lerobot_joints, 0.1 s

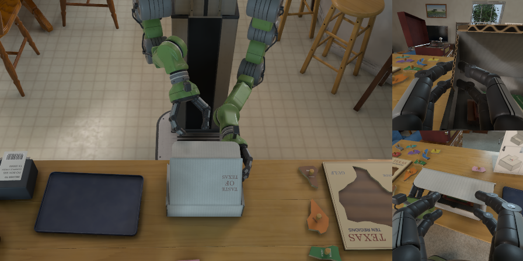R joints -15 -48 96 88 33 -98 118, 527 -65 211, 77 26 -58, 32 -95 -1, 60, tips 18 -38 146, 18 38 146, -18 38 146, -18 -38 146. L joints -24 -21 41 85 -57 -37 163, 638 81 114, 100 9 3, 9 -100 1, 0, tips 18 6 145, 18 -8 146, -18 -10 146, -18 4 144. Torso joints 576. Base. Camera 1335 -118 1216, -62 5 -78, 3 100 4
{"right_j1.pos": -14.8, "right_j2.pos": -48.5, "right_j3.pos": 96.4, "right_j4.pos": 87.8, "right_j5.pos": 33.1, "right_j6.pos": -97.9, "right_j7.pos": 117.7, "right_grip.pos": 48, "right_thumb_x.pos": 18.4, "right_thumb_y.pos": -37.5, "right_thumb_z.pos": 146.4, "right_index_x.pos": 18.4, "right_index_y.pos": 38.4, "right_index_z.pos": 146.3, "right_middle_x.pos": -18.4, "right_middle_y.pos": 38.0, "right_middle_z.pos": 146.4, "right_ring_x.pos": -18.4, "right_ring_y.pos": -37.7, "right_ring_z.pos": 146.2, "left_j1.pos": -24.3, "left_j2.pos": -20.7, "left_j3.pos": 41.1, "left_j4.pos": 85.2, "left_j5.pos": -57.3, "left_j6.pos": -37.1, "left_j7.pos": 162.6, "left_grip.pos": 0, "left_thumb_x.pos": 18.3, "left_thumb_y.pos": 6.1, "left_thumb_z.pos": 145.2, "left_index_x.pos": 18.4, "left_index_y.pos": -8.3, "left_index_z.pos": 146.2, "left_middle_x.pos": -18.4, "left_middle_y.pos": -10.2, "left_middle_z.pos": 145.8, "left_ring_x.pos": -18.4, "left_ring_y.pos": 3.7, "left_ring_z.pos": 143.7, "t1.pos": 576.5, "forward.pos": 0.0, "left.pos": 0.0, "turn_left.pos": 0.0}

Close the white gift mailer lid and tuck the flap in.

{"right_j1.pos": -9.9, "right_j2.pos": -42.2, "right_j3.pos": 96.3, "right_j4.pos": 82.9, "right_j5.pos": 45.6, "right_j6.pos": -99.3, "right_j7.pos": 108.5, "right_grip.pos": 48, "right_thumb_x.pos": 18.4, "right_thumb_y.pos": -38.3, "right_thumb_z.pos": 145.8, "right_index_x.pos": 18.4, "right_index_y.pos": 38.7, "right_index_z.pos": 146.0, "right_middle_x.pos": -18.4, "right_middle_y.pos": 38.0, "right_middle_z.pos": 146.5, "right_ring_x.pos": -18.4, "right_ring_y.pos": -37.8, "right_ring_z.pos": 146.0, "left_j1.pos": -24.3, "left_j2.pos": -20.5, "left_j3.pos": 41.1, "left_j4.pos": 84.7, "left_j5.pos": -57.2, "left_j6.pos": -37.3, "left_j7.pos": 162.2, "left_grip.pos": 0, "left_thumb_x.pos": 18.3, "left_thumb_y.pos": 4.1, "left_thumb_z.pos": 143.6, "left_index_x.pos": 18.4, "left_index_y.pos": 10.6, "left_index_z.pos": 136.3, "left_middle_x.pos": -18.4, "left_middle_y.pos": 0.2, "left_middle_z.pos": 141.3, "left_ring_x.pos": -18.4, "left_ring_y.pos": -12.3, "left_ring_z.pos": 134.7, "t1.pos": 576.3, "forward.pos": 0.0, "left.pos": 0.1, "turn_left.pos": 0.0}
